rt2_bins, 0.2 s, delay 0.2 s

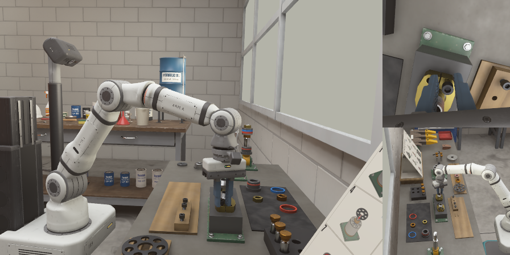R 640 -167 92, 0 1 -100, -90 -44 0, 21. Base. Camera 679 -957 397, -16 98 -13, 99 17 2

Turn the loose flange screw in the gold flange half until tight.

0 128 128 128 128 128 128 206 128 128 128
